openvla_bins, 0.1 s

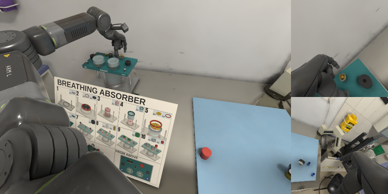R 537 86 7, 0 70 71, 66 -53 53, 96, tips 15 -12 123, 21 106 124, 4 106 125, -13 107 122, -28 104 102. L -131 -231 740, 0 71 71, -36 66 -66, 42, tips 15 -10 125, 15 -90 125, 6 -44 74, -10 -40 66, -21 -39 60. Base. Head 41 45. Camera 549, 0 -70 -71

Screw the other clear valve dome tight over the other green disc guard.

128 128 128 128 128 128 255 128 128 128 128 128 128 128 128 128 128 128 128 128 128 128 133 135 121 127 127 128 124 128 130 128 128 128 128 128 128 128 128 128 128 128 128 128 128 128 128 128 128
